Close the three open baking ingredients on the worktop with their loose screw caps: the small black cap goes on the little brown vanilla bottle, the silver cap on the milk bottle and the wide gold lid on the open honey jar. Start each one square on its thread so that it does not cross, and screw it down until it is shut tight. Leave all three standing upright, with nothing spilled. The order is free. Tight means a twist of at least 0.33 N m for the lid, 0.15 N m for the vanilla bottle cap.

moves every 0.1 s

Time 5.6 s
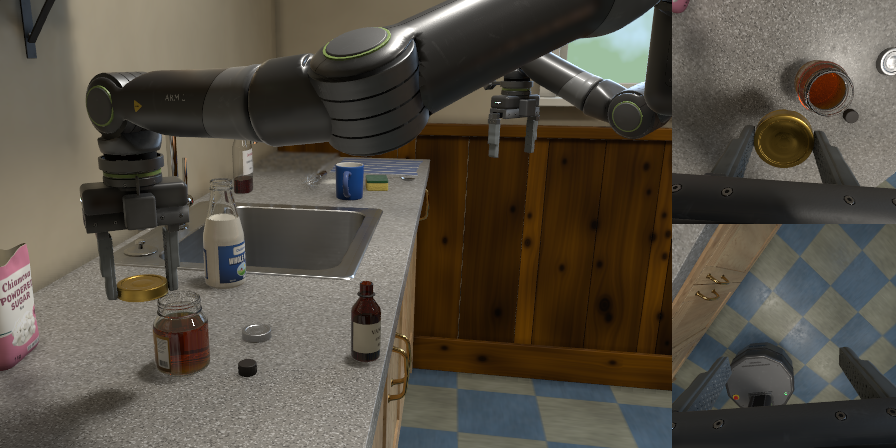C515 R597552600500600500583500556110e643523549 L440565422500600500591500542058e505504388

L508502512
L513505524
L516506530500501500500
L515507529
L511510520
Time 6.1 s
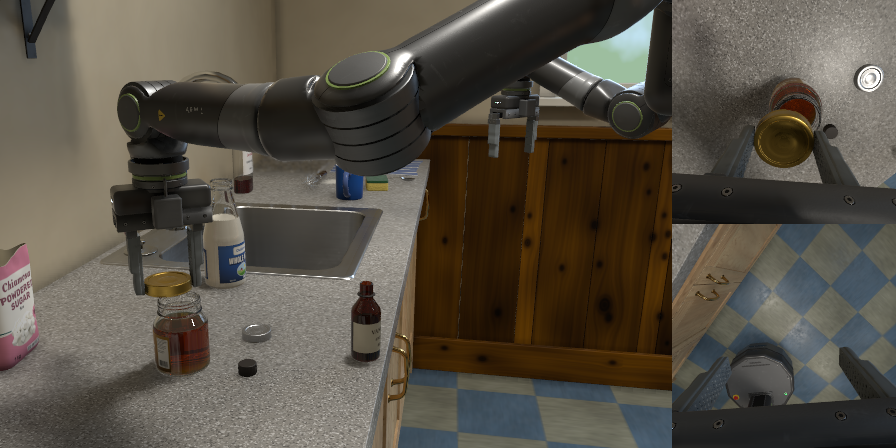C515 R598552601500600500583500556110e644522549 L445568434500600500591500541058e506510392

L507512510
L504510503
L502507500
hold
hold
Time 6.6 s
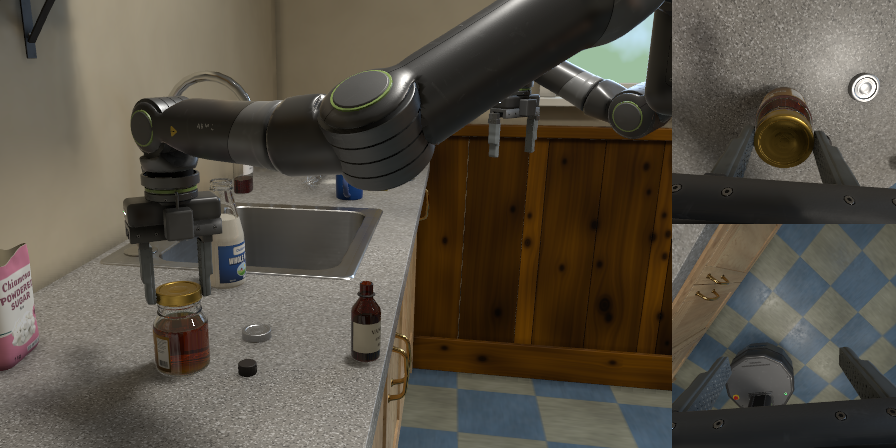C515 R598552600500600500583500556110e643522549 L447573437500600500591500541058e507514395

hold
hold
R491502494500496506496 L502503499
R480505488501491513500 L502507499500502500500
R471507482501486517500 L502506500500511501500
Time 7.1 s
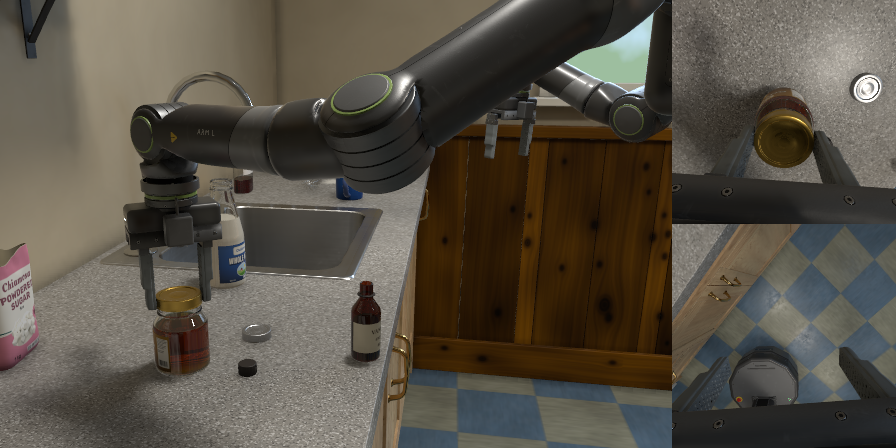C515 R593553598491600500578507562106e644525547 L446574437500600500592500540058e507514396

R465508479501484519500 L502505500500523500500
R462509479502484521500 L502505500500538500500
R461508479503484522500 L502505500500549500500
R462507479505485522500 L503505499500554500500
R463507478506485522500 L503505499500555500500
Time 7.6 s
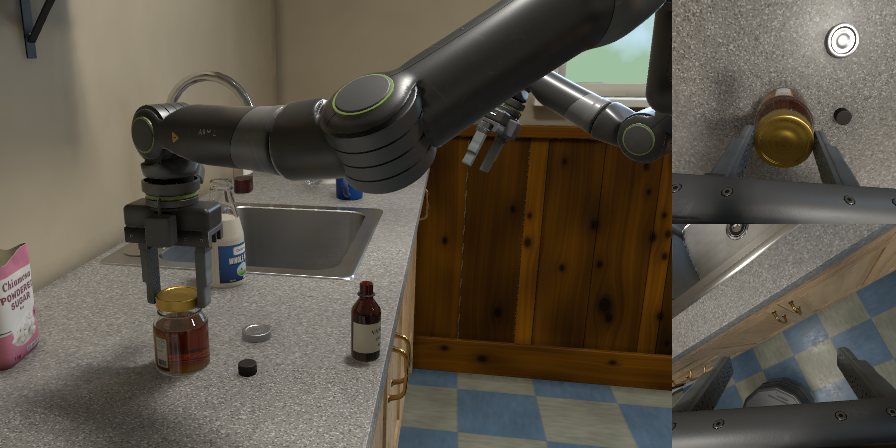C515 R572558587454589497549528582106e644534537 L447574437500600500595500469058e507514396

R464507478508486522500 L503505498500555500500
R463506478509487523500 L503505498500555500500
R463506478510488523500 L503505498500555500500
R464506479511489522500 L503505498500556500500
R465505478512489522500 L503505498500556500500
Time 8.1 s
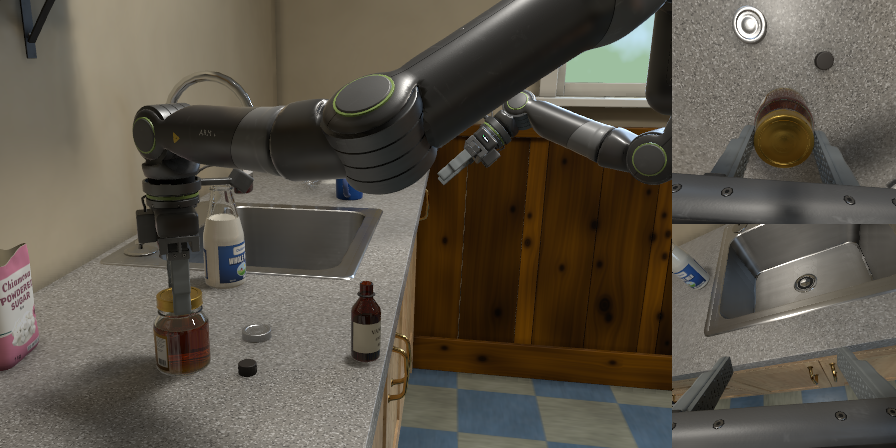C515 R551562575423563495514526596106e643541525 L447574437500600500522500402058e508515396

R465505478512490522500 L503505498500555500500
R465505479513492522500 L503505497500555500500
R468504480513493521500 L502506497500555500500
R475504483511495517500 L502506497500555500500
R481503487508497513500 L502506497499555500500
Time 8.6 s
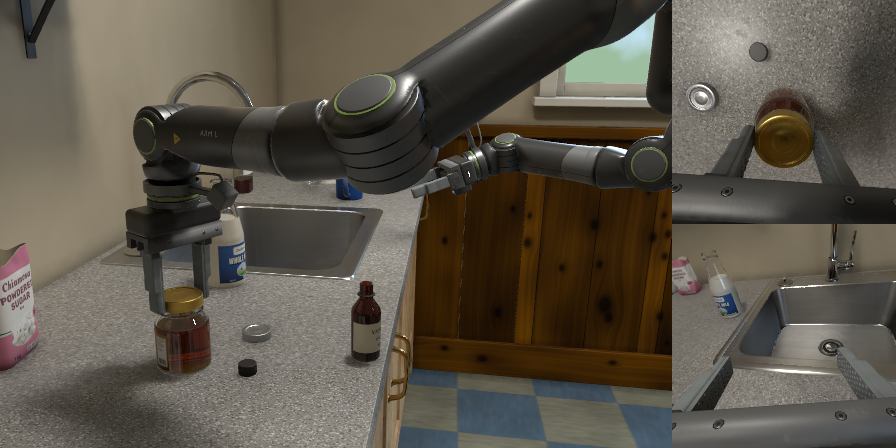C515 R533565564405531492493505600106e638542517 L447575437500600501427500432058e508515395

R490501493505499507500 L501506497499555500500
L501506496500555500500
R501499499 L501505496500555500500
L501506496499555500500
L501506497499555500500
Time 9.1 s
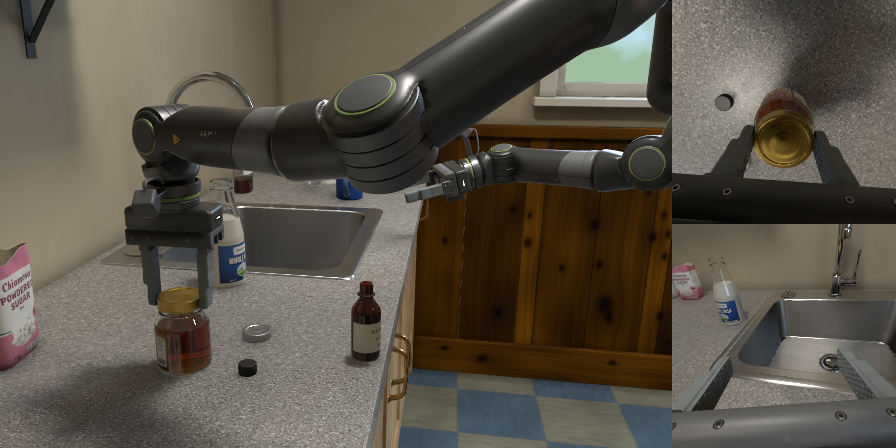C515 R531565562403525493493500600106e636542516 L447575437500600501404500528058e508515396

L500506497500555500500
L500506498500555500500
L500505498500553501500
L500505498500543501500
L501505499500531500500
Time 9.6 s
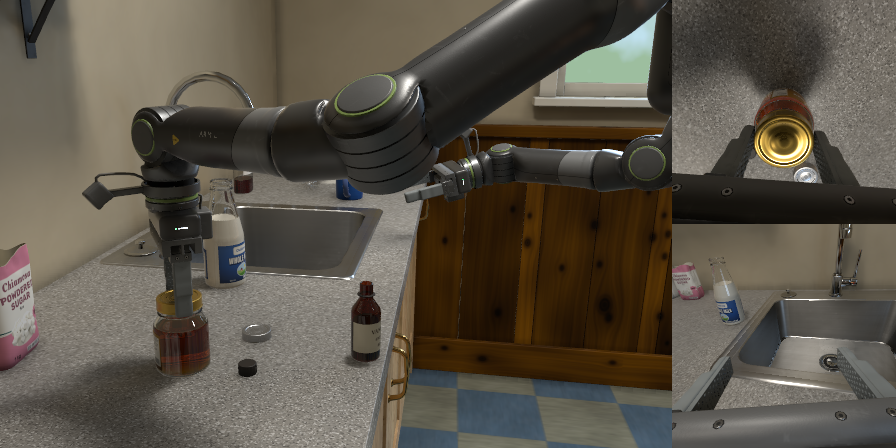C515 R531565562404525493492500600106e636542516 L447575436500600500467500594058e508515396

L501505500500517500500
L502505500
R501499499 L502505500500502500500
hold
hold
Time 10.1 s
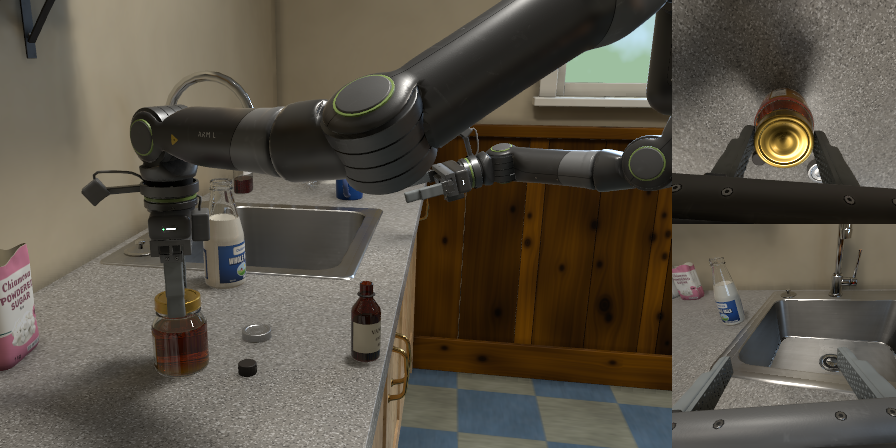C515 R531565562404525493493500600106e636542516 L446575436500600500482500598058e507514396

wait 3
R502500500
hold
R501499500
hold
hold
R500499499 L505492506
R499499500500500501500 L508481514
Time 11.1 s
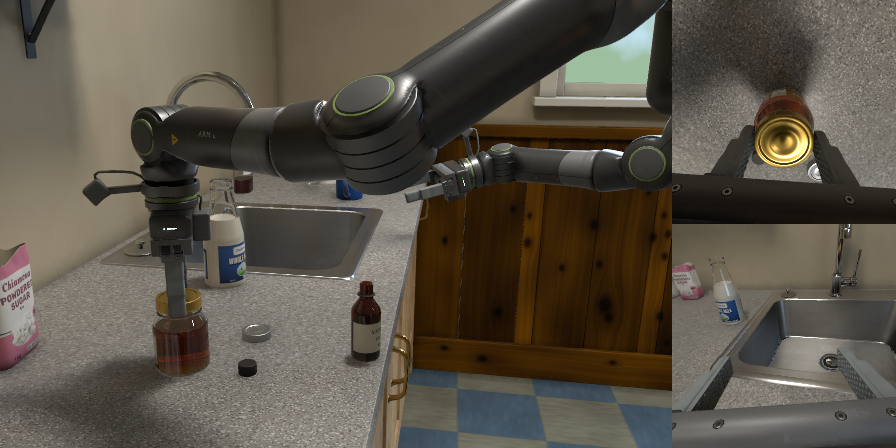C515 R531565562404525493493500600106e637542516 L447575437500600500482500598058e508515396

R501498500 L512476530500499500500
L519480543500498500500
L523485551500498500500
L523488553500498500500
L522491553501498500500
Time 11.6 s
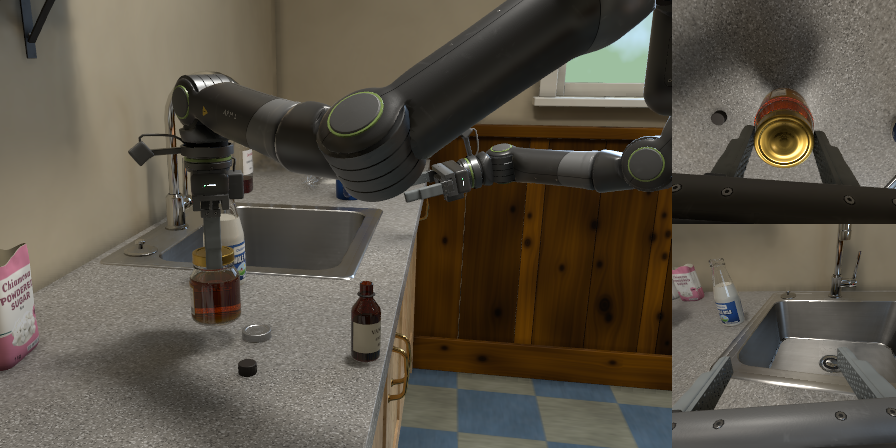C515 R531565562403524493493500600106e637542516 L455566460500600499479501598058e507519409

L523492552501498500500
L525492550500498500500
L527491550500498500500
L528491549501498500500
L530491549501498501500
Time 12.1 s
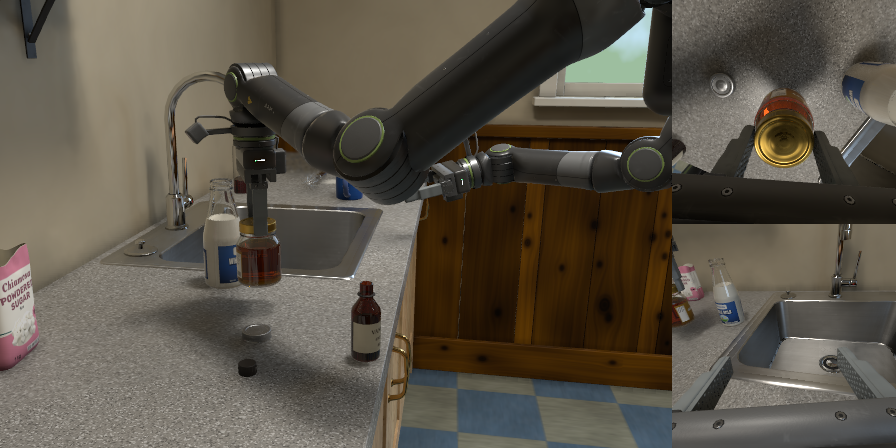C515 R530565562403525493493500600106e637542515 L468563489501600500475500597058e512526432

R502499499 L530492548500498500500
L530492548500498500500
L530492548501498500500
L531492547501498500500
L532491546500498500500
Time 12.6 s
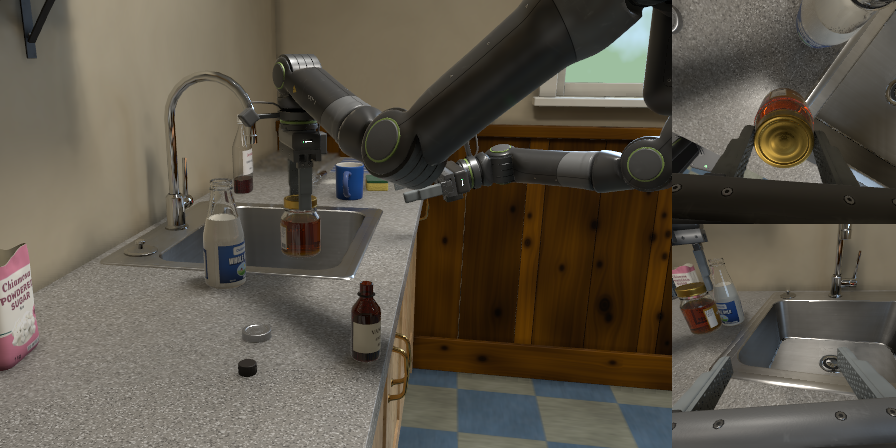C515 R530565562403525493493500600106e637542515 L484560516500600500471500596058e522526456

L533491546500498500500
L535491546500498500500
L536491544501498500500
L537491542501498500500
R500498498 L537492541
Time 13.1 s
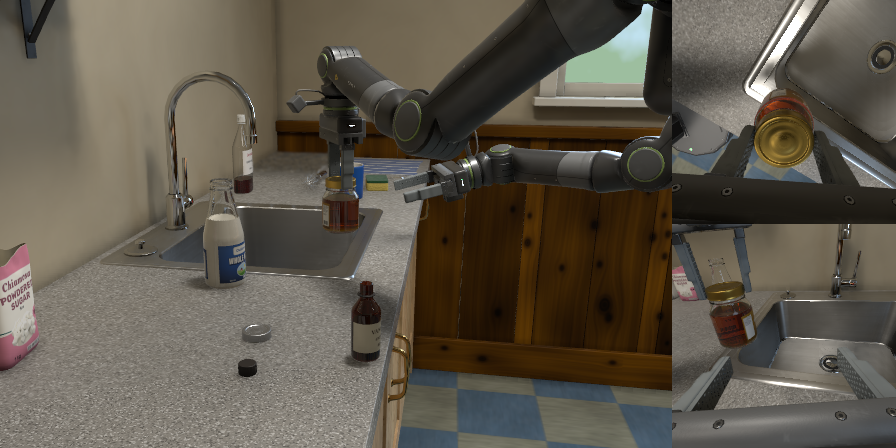C515 R530565562403525493493500600106e637542515 L502557541501600500467500594058e534520477

R492501498 L538492541500498500500
R483504498 L536492539
R478505497 L530492532500498500500
R477504497 L522493523
R479503496 L512495510
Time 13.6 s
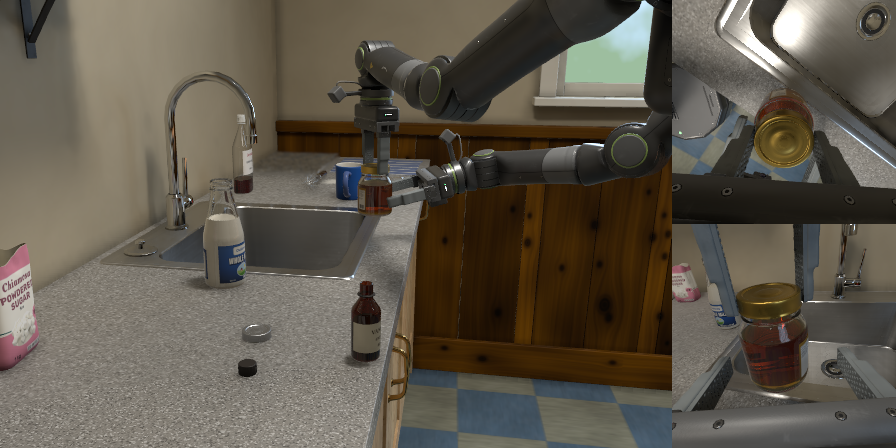C515 R521568562403524493492500600106e629536519 L518554561501600499464501593058e545508492

R484502496500500499460
R492500497500500499460 L501498497501500500500
R499498497500500500460
R503498498500500500460 L502497498
R504498498500500500460
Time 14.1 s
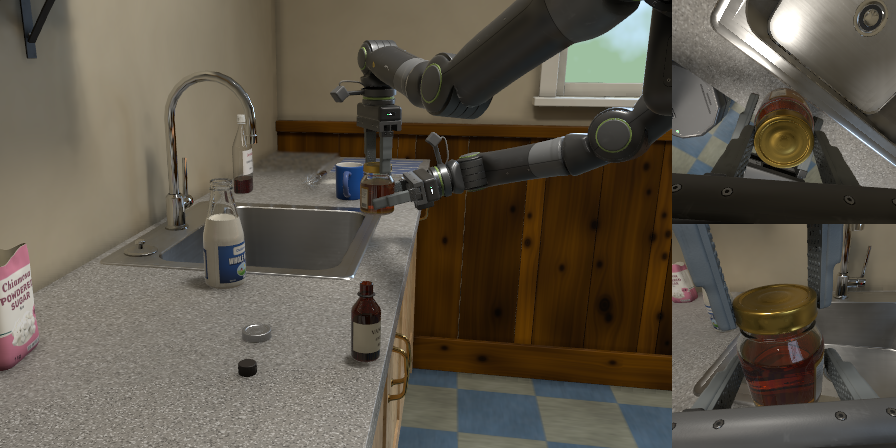C515 R515569561403525493492500600073e624531522 L519554562501600500464500593058e545508492

R503497498500500500460
R503497498500500500490
R503497498500500500490
R503497498500500500490 L501497497499500501500
hold
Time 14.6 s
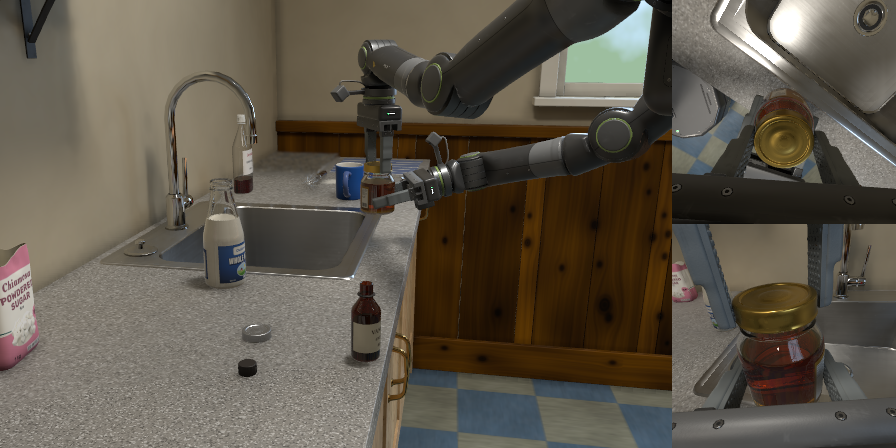C515 R515569561403525492492501600067e624531522 L519554562501600500464500593058e545508493

L502498497
hold
hold
hold
hold
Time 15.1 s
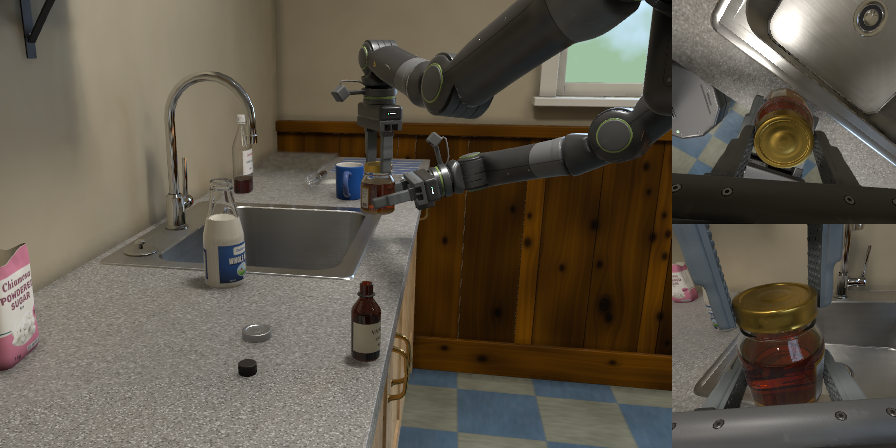C515 R515569561403525492492501600067e624531522 L519554562500600500464500593058e545508493

L501499498500512500500
L501500498500524500500
L501500497499530501500
L501499497499531501500
L502499497500531501500
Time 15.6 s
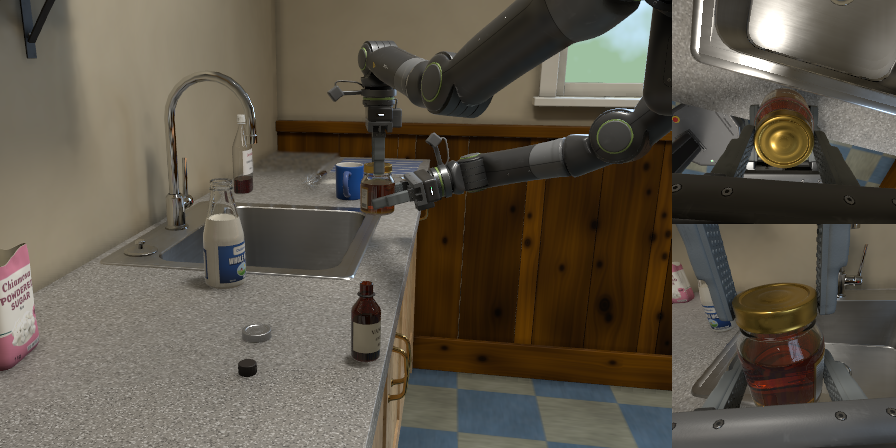C515 R515570562403525495495500600067e624531522 L519554562501600500505499600059e545508493

L502499497500529501500
L503499497499522500500
hold
hold
R501496497499497500500
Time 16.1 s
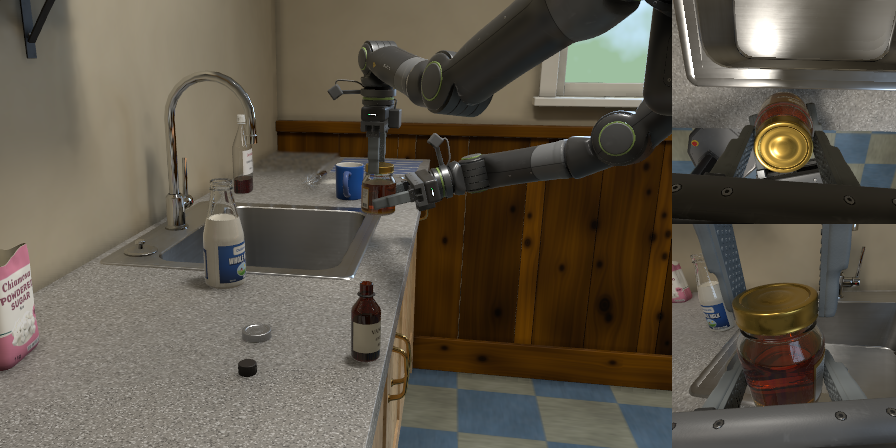C515 R516570562403525495495499600067e625532521 L518554562499600500525500597058e545507493

hold
hold
R502495496499497500518
hold
hold
hold
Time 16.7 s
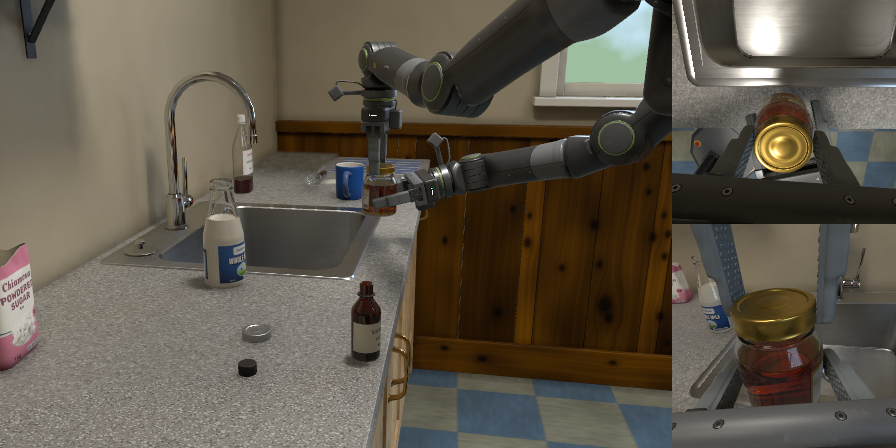C515 R515569562403524495494500600084e625532521 L519555562500600500528500596058e545508493

hold
hold
R505497497500499500521 L499497497
R518493498500499500500 L488497492
R531490499 L475498486500499500500
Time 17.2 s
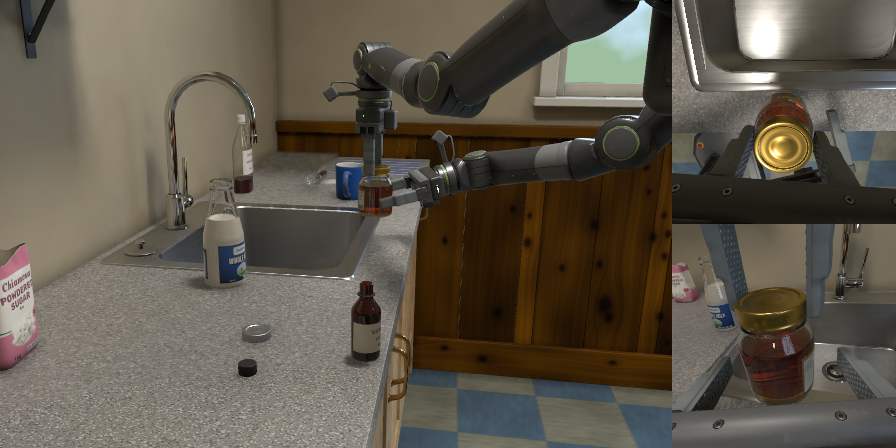C515 R520568562403525493492500600106e627534520 L515555560500600500528500596058e544508492

R536490500 L468500474500498500500
R532490500 L466502462500496500500
R519494499 L466503456500495500500
L466503455500495500500
L467504455500495500500
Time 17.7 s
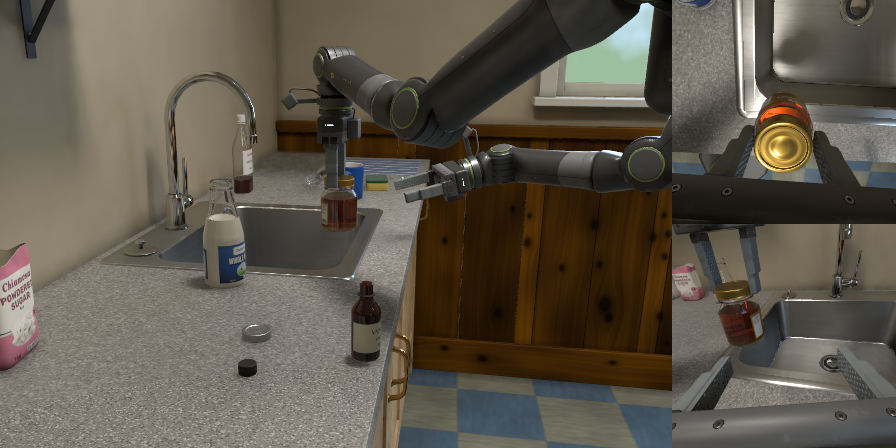C515 R530565562403525492492500600106e637542515 L496557539500600500521500598058e532517478

L468504454500495500500
L470503453500496500500
L472502453500496501500
L474502452499495501500
L475503451499495500500
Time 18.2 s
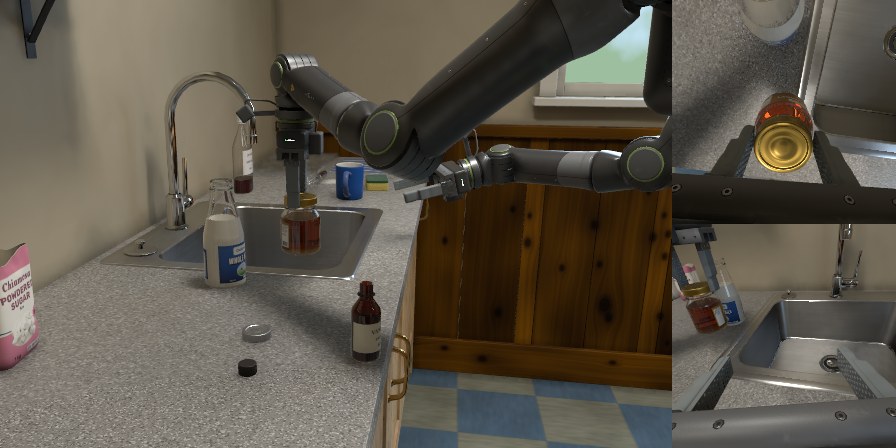C515 R530565562403525492492500600106e637542515 L479561513500600500512500599058e521525457

L475503451500495500500
L475503451500495500500
R502498499 L475503451500495500500
L476503451500495500500
L477503450499495500500
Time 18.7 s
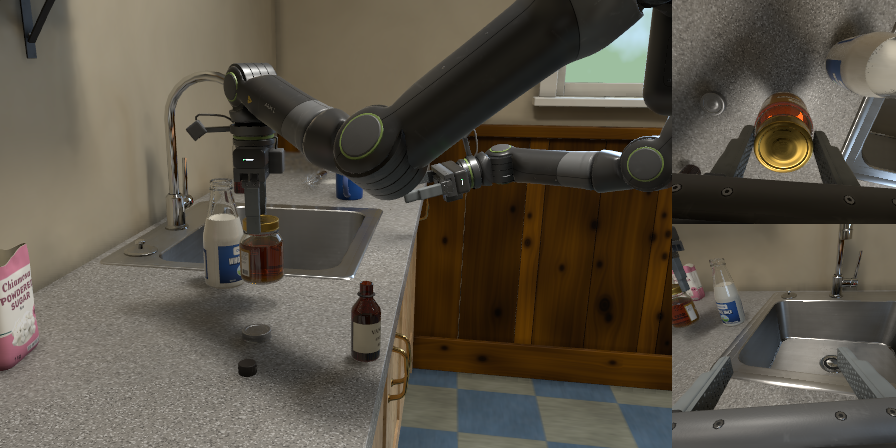C515 R530565562403525492492500600106e637542516 L465564486501600500502500600058e512525433

L479503450499495500500
L480503449500496501500
L481503448500496501500
L483502447500495500500
L485502447499495500500
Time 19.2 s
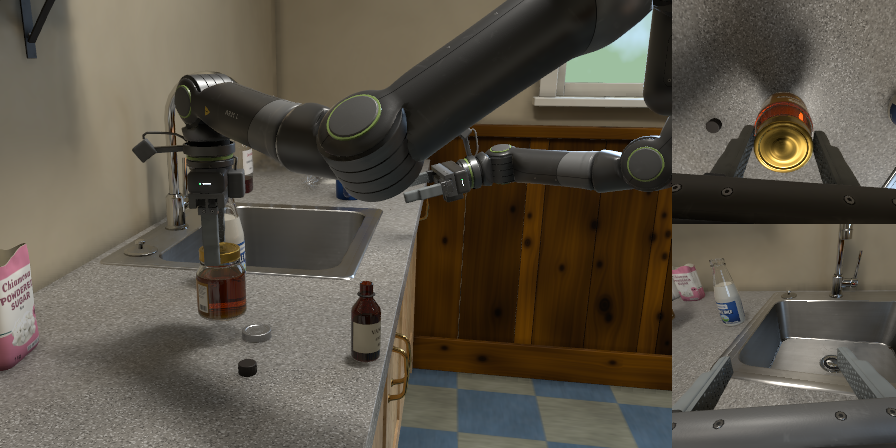C515 R530565562403525492492500600106e637542516 L453567458500600500494500600058e507519410

L485504448499495500500
L486505451500495500500
L489507460
L493510472500498501500
L497512486
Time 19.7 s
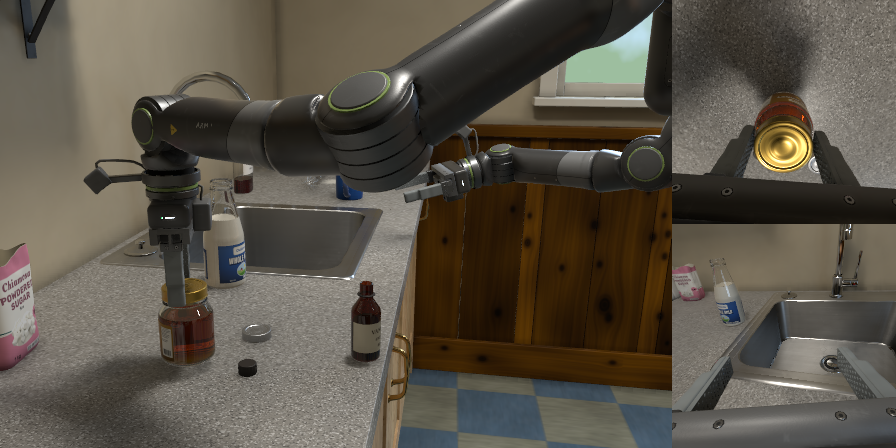C515 R530565562403525492492500600106e637542516 L446573437500600500487500599058e507513395

L501510496499499500500
L503505500
L502501500500500500516
hold
hold
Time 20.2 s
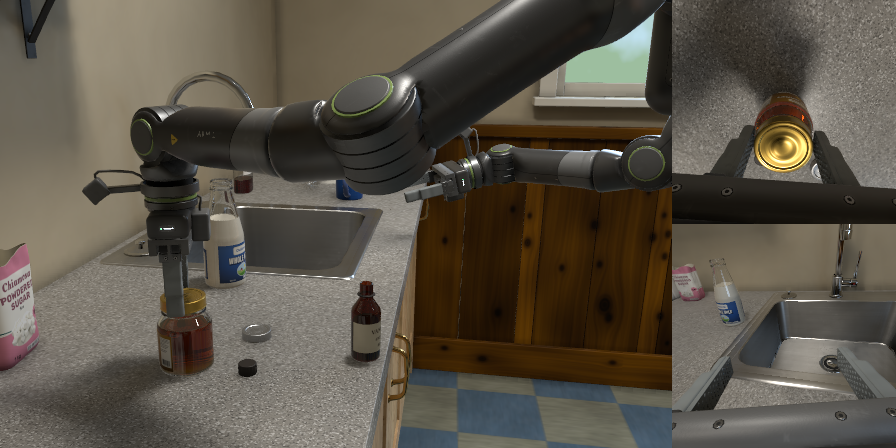C515 R530565562403524492492500600106e637542516 L446575437500600500487500599058e508514396

hold
hold
hold
hold
hold
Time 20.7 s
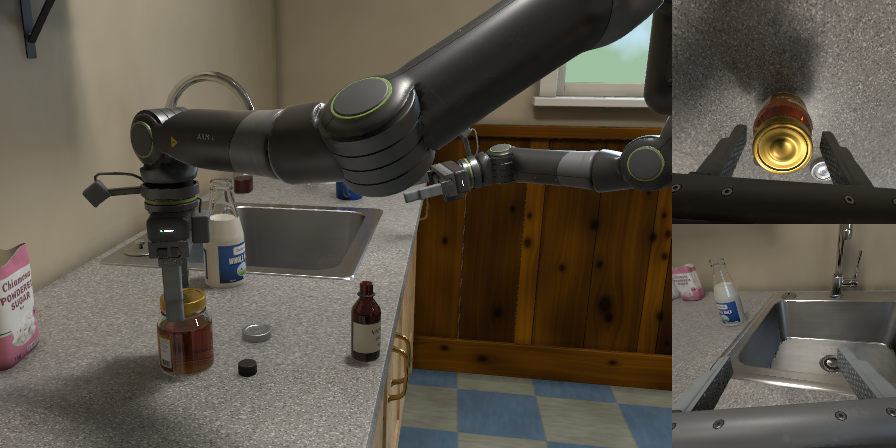C515 R530565562403525492492500600106e637542516 L446576437500600500487500599075e508515396

hold
hold
hold
hold
hold
R502498499
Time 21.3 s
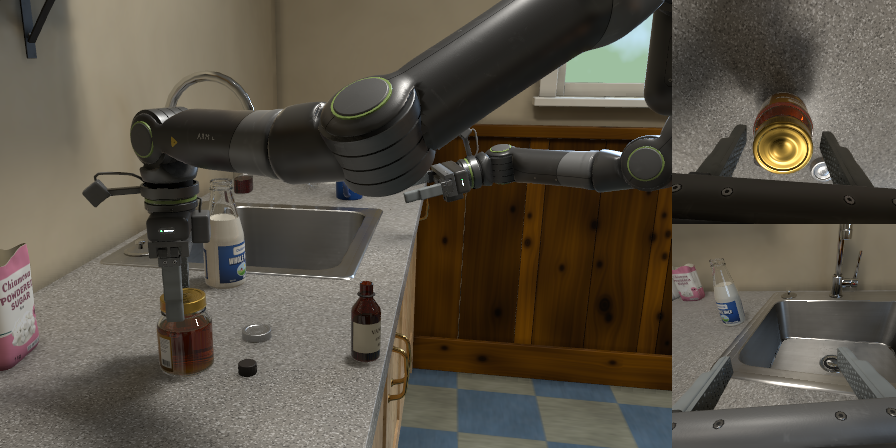C515 R530565562403525492492500600106e637542516 L446576437500600500487500599075e508515396

hold
R502498499
hold
hold
L504485499500496500474
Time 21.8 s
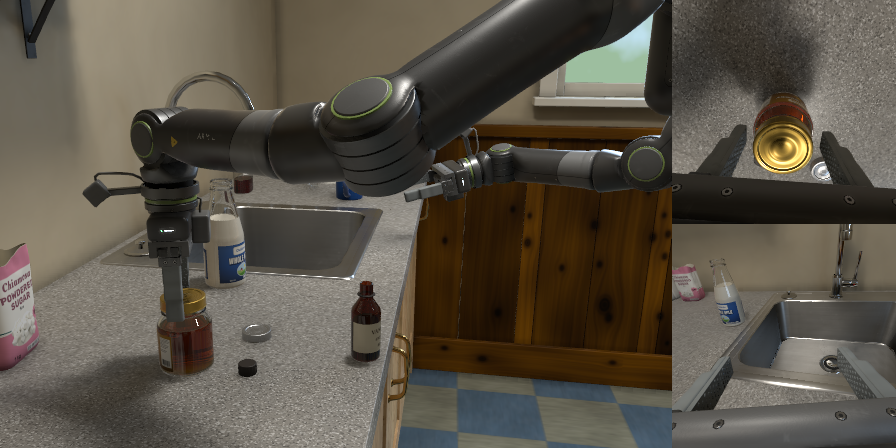C515 R530565562403525492492500600106e637542516 L446576437500600500487500599075e508515396

L507471498500490500500
L515470496500477501500
L523477494500463500500
L528485492500457500500
L530492492500456500500
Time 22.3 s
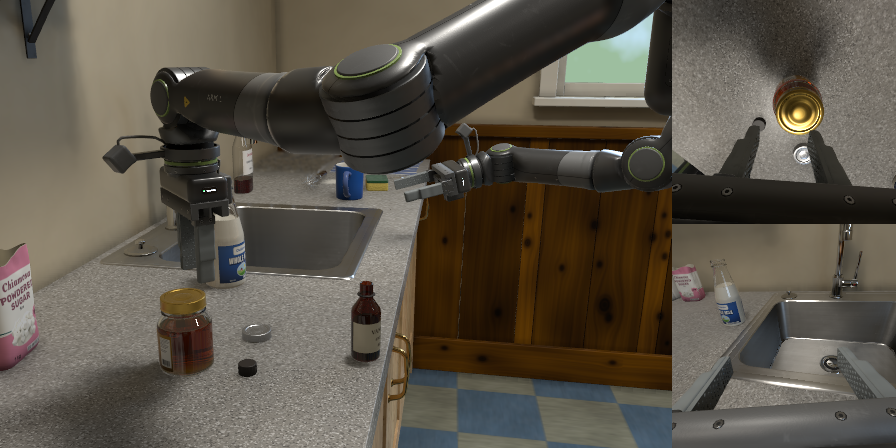C515 R530565562403524492492500600106e637542516 L455563435500600500440500580049e508507384

L530499493501456500500
L526504494501455500500
L521511495500455499500
L515517496500456499500
L509523498500456500500
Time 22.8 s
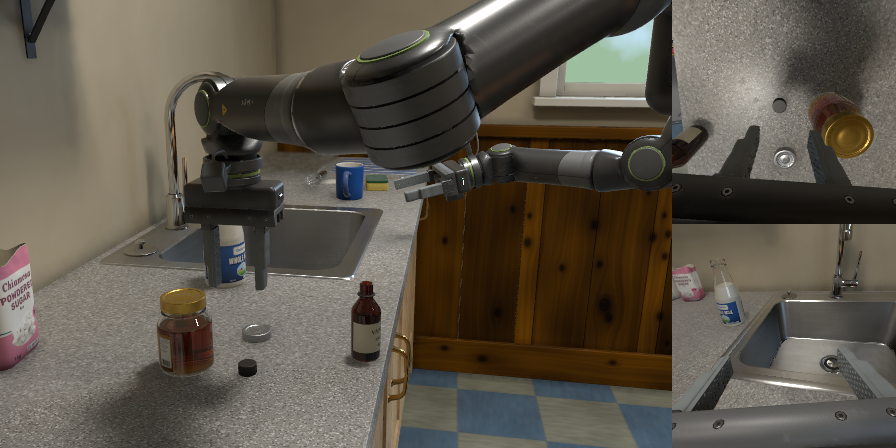C515 R530565562403524492492500600106e637542516 L467568432500600500400500509049e513506375

L505526499500456500500
L504528499500456500500
L502528499500459500500
L502523500500467500500
L502516500500476501500
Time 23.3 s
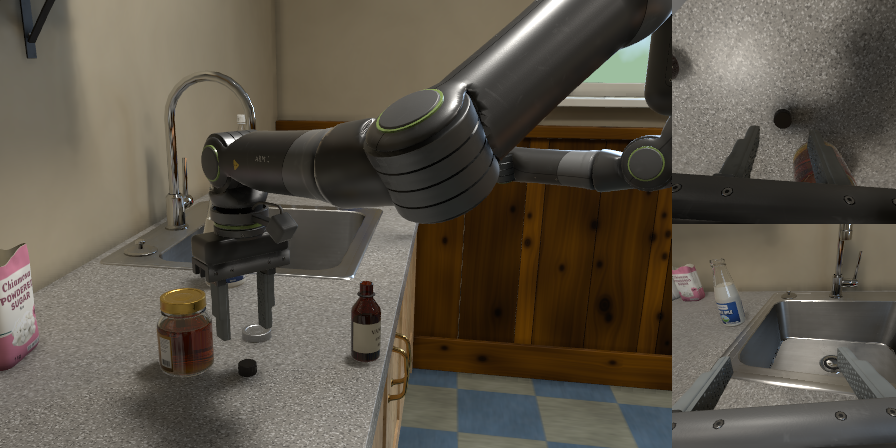C515 R530565562403525492492500600106e637542516 L468583432500600500422500438049e518517378

L502508500500486501500
hold
hold
hold
L502512500500501500490
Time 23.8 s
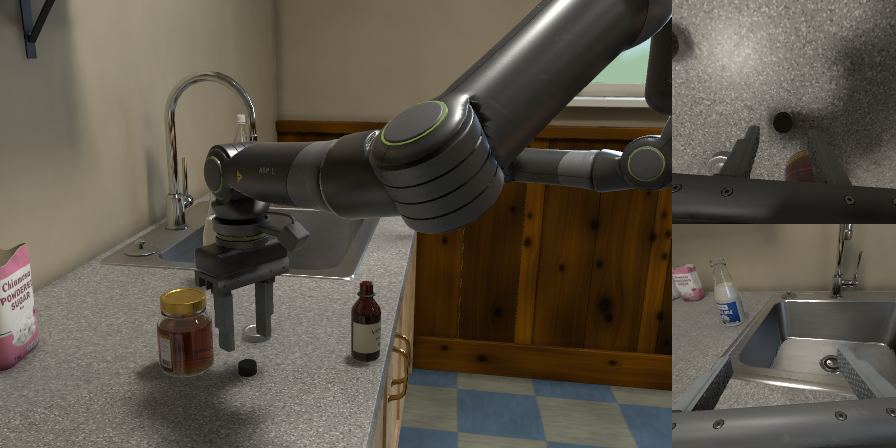C515 R530565562403525492492500600106e637542516 L468585432500600500430500428049e519519379

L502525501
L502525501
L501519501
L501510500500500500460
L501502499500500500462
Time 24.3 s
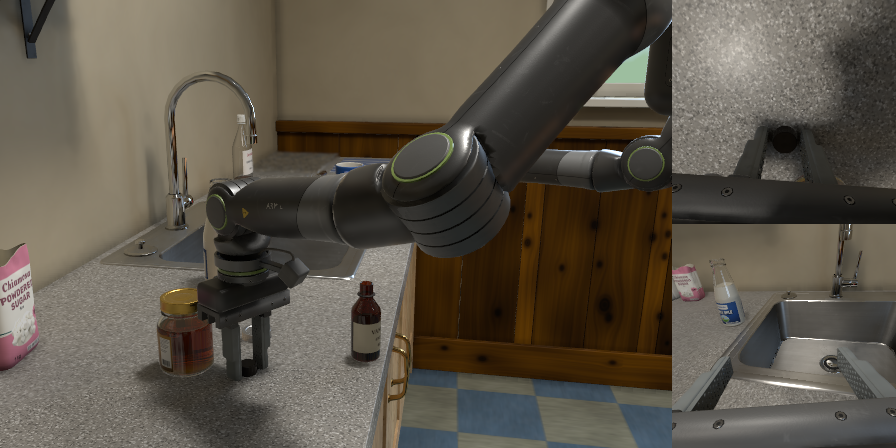C515 R530565562403525492492500600106e637542516 L468596432500600500430500429024e522526384

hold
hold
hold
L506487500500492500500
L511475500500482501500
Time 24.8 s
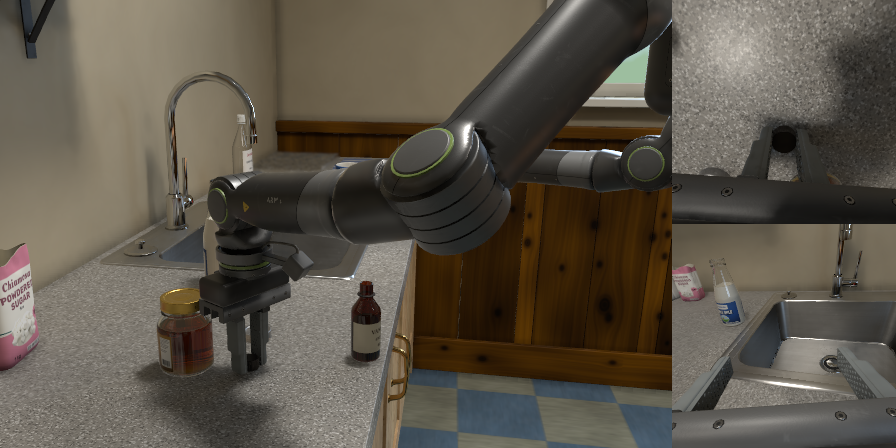C515 R530565562403525492492500600106e637542516 L469593432500600500436500423023e522525383

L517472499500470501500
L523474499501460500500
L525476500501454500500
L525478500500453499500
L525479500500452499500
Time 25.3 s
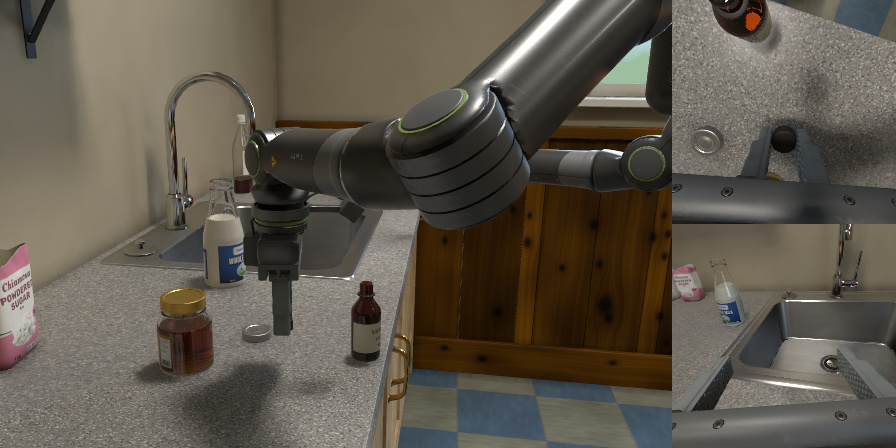C515 R530565562403524492492500600106e637542516 L481580432500600500509500400024e522516372

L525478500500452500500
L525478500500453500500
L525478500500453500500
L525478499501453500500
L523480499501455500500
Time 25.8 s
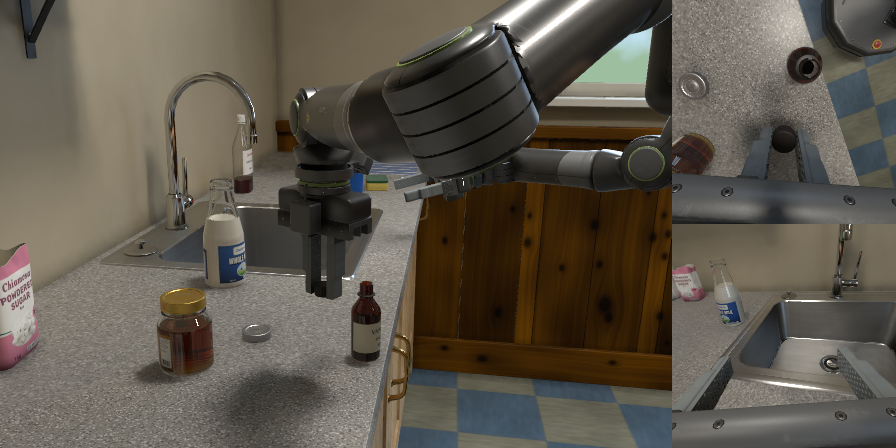C515 R530565562403524492492500600106e637542516 L494568432499600500583500445023e520505365

L519484500500464499500
L514488500500474499500
L508493500500485500500
L504496499500494500500
L502498499500498500500
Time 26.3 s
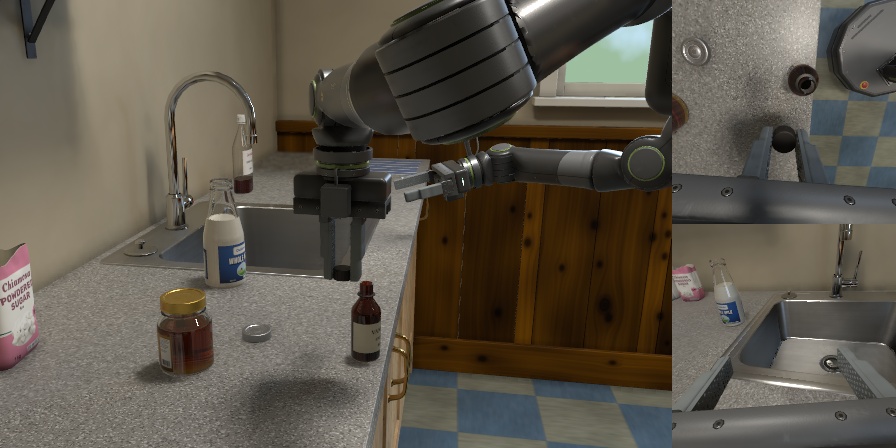C515 R530565562403525492492500600106e637542516 L499564432500600500597500476023e519498363

hold
L502499500
hold
hold
hold
L509501509500501500500
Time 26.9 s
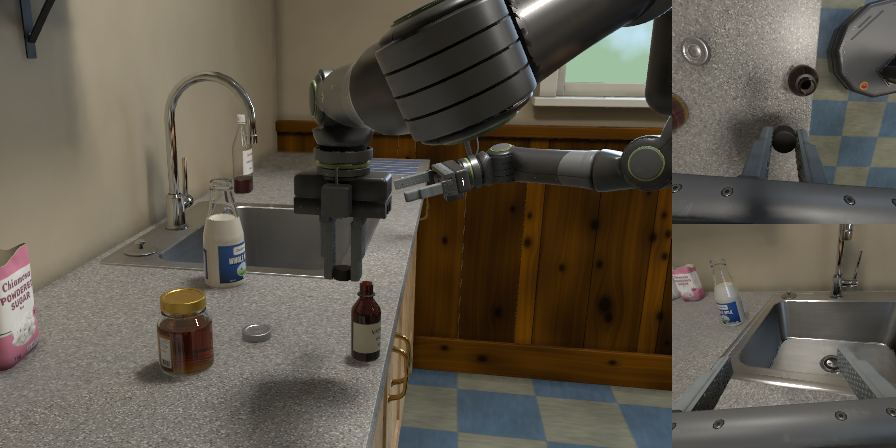C515 R530565562403525492492500600106e637542516 L499564433500600499597500476023e519499363

L516503519500502500500
L519504523500502501500
L518505521500502501500
L513508513500501500500
L507510505
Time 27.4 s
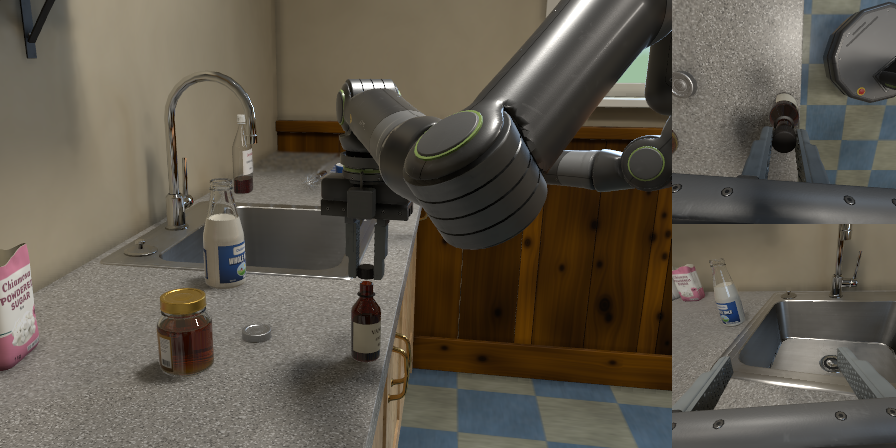C515 R530565562403525492492500600106e637542516 L507568443500600500596500473023e525520372

L502509500
L501507499
hold
hold
hold
